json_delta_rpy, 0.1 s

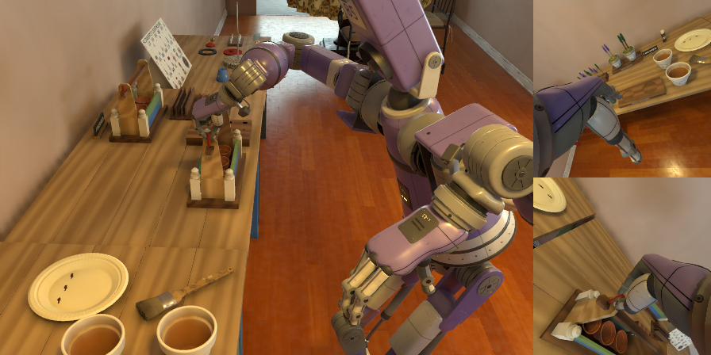R 443 -365 1042, -6 -34 -94, 95 -30 4, 1, tips 16 36 124, 16 58 125, 7 44 65, -10 42 58. L 343 442 1192, 0 0 -100, -100 0 0, 96, tips 15 12 123, 21 -106 124, 4 -106 125, -13 -107 122. Base. Camera 629 853 1663, -24 -82 -53, -96 27 1

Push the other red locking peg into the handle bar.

{"right": {"position": {"x": -0.2, "y": -0.1, "z": -2.4}, "rotation": {"roll": 0.1, "pitch": -0.1, "yaw": 0.0}, "grip": 0.00}}
